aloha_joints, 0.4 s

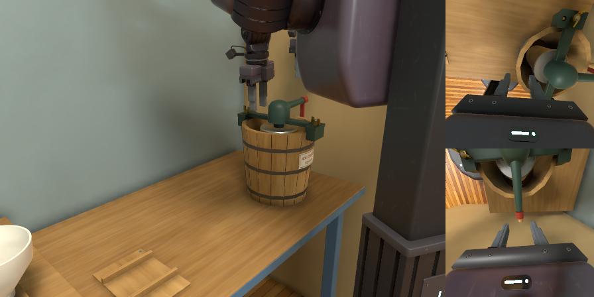R joints 122 14 -136 75 -61 39 -155, 592 -150 388, 0 0 -100, 83 56 0, 46. L joints 118 27 -121 113 -61 14 26, 441 86 336, 4 -6 -100, 55 -83 7, 40. Torso joints 790. Base. Camera -525 472 573, 90 -26 -34, -28 -96 -2
[2.054, 0.478, -2.109, 1.965, -1.068, 0.244, 0.462, 0.36, 2.123, 0.241, -2.382, 1.305, -1.059, 0.683, -2.710, 0.42, 0.790, 0.000, 0.000, 0.000]

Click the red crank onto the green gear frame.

done
